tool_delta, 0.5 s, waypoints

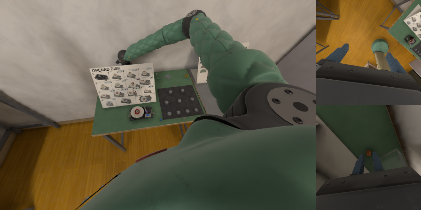R -239 718 728, 0 100 0, 20 0 98, 25. L -676 128 84, 0 100 0, 85 0 52, 110. Base. Head -32 58. Camera 770, 1 85 53, 100 -1 0

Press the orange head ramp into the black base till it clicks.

R500500518 L500500500500500500500 B500500500 E501500
